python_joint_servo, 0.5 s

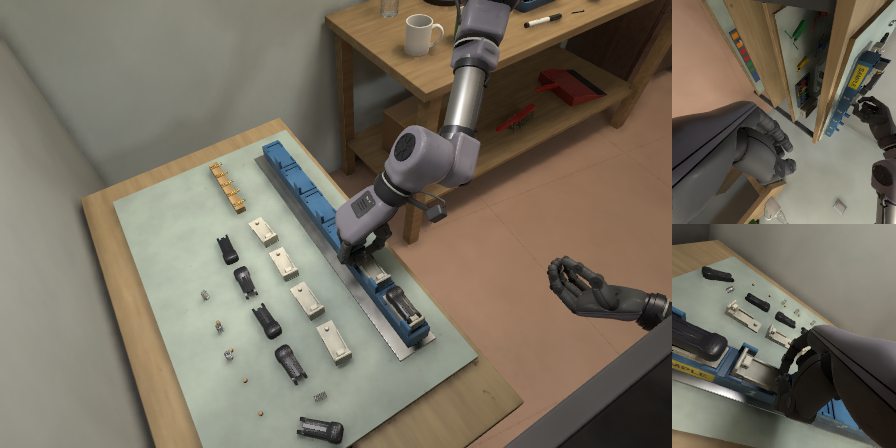R joints -39 12 99 -33 -43 79, 204 -402 64, 0 0 -100, 66 -75 0, 1, tips 15 35 108, 22 56 110, 5 45 63, -12 43 55, -28 40 51. L joints -6 -9 46 63 -86 21, 100 -61 41, -45 -80 40, -11 50 86, 10, tips 15 -34 124, 22 -59 125, 5 -59 125, -12 -60 122, -31 -61 110. Torso joints 661. Base. Camera 614 -269 707, -57 -25 -78, -34 94 -5
right.servo_j([-0.689, 0.205, 1.733, -0.570, -0.753, 1.380])
right.gripper.move(0.001)
right.move_thumb(0.015, 0.035, 0.108)
right.move_index(0.022, 0.056, 0.110)
right.move_middle(0.005, 0.045, 0.063)
right.move_ring(-0.012, 0.043, 0.055)
right.move_little(-0.028, 0.040, 0.051)
left.servo_j([-0.109, -0.161, 0.797, 1.098, -1.501, 0.369])
left.gripper.move(0.010)
left.move_thumb(0.015, -0.034, 0.124)
left.move_index(0.022, -0.059, 0.125)
left.move_middle(0.005, -0.059, 0.125)
left.move_ring(-0.012, -0.060, 0.122)
left.move_little(-0.031, -0.061, 0.110)
torso.move(0.661)
base.move(0.000, 0.000, 0.000)

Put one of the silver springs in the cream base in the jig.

right.gripper.move(0.008)
right.move_thumb(0.015, 0.028, 0.108)
right.move_index(0.022, 0.061, 0.110)
right.move_ring(-0.012, 0.042, 0.056)
right.move_little(-0.027, 0.040, 0.051)
left.move_thumb(0.015, -0.035, 0.124)
